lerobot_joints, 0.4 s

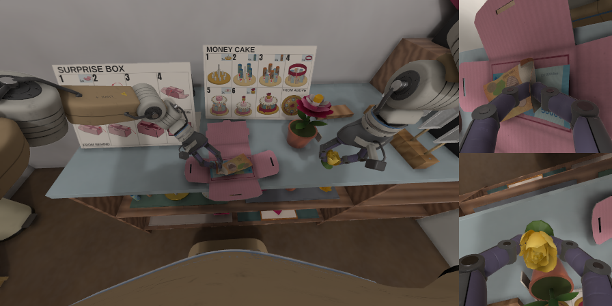R joints 136 48 -121 136 -73 15 102, 324 -307 985, 14 -2 -99, 32 95 3, 16, tips 0 -16 145, 0 16 146. L joints 93 12 -118 69 -35 46 69, 397 23 866, -34 -59 -73, -3 79 -61, 0, tips 0 2 145, 0 -8 148. Torso joints 475. Base. Head -3 53. Camera 98 -5 1336, 60 -3 -80, -6 -100 0
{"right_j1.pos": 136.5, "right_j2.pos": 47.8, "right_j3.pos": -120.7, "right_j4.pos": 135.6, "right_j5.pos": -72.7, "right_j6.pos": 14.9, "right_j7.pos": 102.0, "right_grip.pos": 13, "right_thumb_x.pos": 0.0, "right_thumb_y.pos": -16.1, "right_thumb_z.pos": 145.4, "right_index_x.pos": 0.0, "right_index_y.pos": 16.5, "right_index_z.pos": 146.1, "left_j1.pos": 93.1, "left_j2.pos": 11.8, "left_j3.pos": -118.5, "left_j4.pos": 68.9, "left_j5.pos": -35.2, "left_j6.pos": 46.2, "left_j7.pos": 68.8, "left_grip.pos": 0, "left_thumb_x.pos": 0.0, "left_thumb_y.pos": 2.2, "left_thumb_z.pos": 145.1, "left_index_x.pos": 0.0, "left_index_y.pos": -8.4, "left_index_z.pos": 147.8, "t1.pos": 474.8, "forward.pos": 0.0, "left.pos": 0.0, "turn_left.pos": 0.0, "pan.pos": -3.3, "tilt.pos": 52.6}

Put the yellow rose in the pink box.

{"right_j1.pos": 136.5, "right_j2.pos": 47.8, "right_j3.pos": -120.7, "right_j4.pos": 135.6, "right_j5.pos": -72.7, "right_j6.pos": 14.9, "right_j7.pos": 102.0, "right_grip.pos": 1, "right_thumb_x.pos": 0.0, "right_thumb_y.pos": -12.7, "right_thumb_z.pos": 144.4, "right_index_x.pos": 0.0, "right_index_y.pos": 10.2, "right_index_z.pos": 144.3, "left_j1.pos": 93.7, "left_j2.pos": -1.4, "left_j3.pos": -130.1, "left_j4.pos": 49.9, "left_j5.pos": -33.7, "left_j6.pos": 65.0, "left_j7.pos": 59.6, "left_grip.pos": 0, "left_thumb_x.pos": 0.0, "left_thumb_y.pos": -23.7, "left_thumb_z.pos": 128.5, "left_index_x.pos": 0.0, "left_index_y.pos": 31.8, "left_index_z.pos": 119.2, "t1.pos": 474.8, "forward.pos": 0.1, "left.pos": 0.0, "turn_left.pos": 0.0, "pan.pos": -3.4, "tilt.pos": 52.6}
